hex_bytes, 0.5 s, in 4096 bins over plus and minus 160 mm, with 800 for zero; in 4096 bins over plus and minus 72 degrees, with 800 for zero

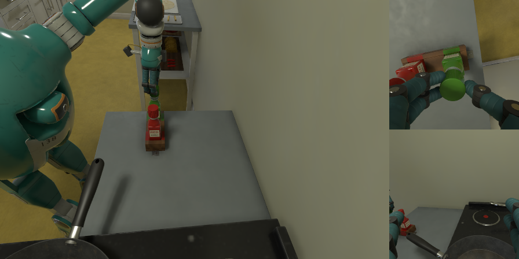R -305 243 25, 91 7 42, 42 6 -91, 126, tips 0 -75 146, 12 74 147, -12 74 147. L -99 418 593, -1 100 0, 14 0 99, 23, tips 0 20 145, 12 -19 146, -12 -20 146. Base. Camera 594, 6 72 70, 100 -9 0

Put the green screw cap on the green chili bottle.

8008008008008008000008008008008008008008008008008007FE826800800800F0E800800800800800800800800800800800800
